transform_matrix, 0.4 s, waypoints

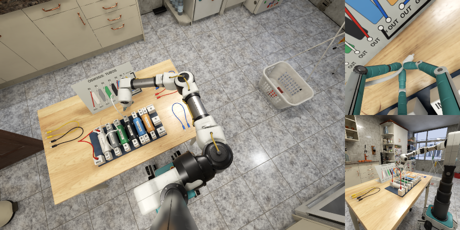R 637 67 56, 33 12 -94, -87 -36 -35, 3, tips 0 -9 200, 8 4 201, -6 3 200. Base. Camera 46 -29 1123, 32 -16 -93, -44 -90 0
matrix: 0.375 -0.867 0.328 0.637 -0.927 -0.355 0.120 0.067 0.012 -0.349 -0.937 0.056; gripper: 0.003; thumb: 0.000 -0.009 0.200; index: 0.008 0.004 0.201; middle: -0.006 0.003 0.200
base: 0.000 0.000 0.000

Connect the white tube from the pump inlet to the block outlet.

matrix: 0.376 -0.867 0.328 0.638 -0.927 -0.355 0.122 0.068 0.010 -0.350 -0.937 0.063; gripper: 0.021; thumb: 0.000 0.011 0.193; index: -0.017 -0.010 0.189; middle: 0.017 -0.010 0.189
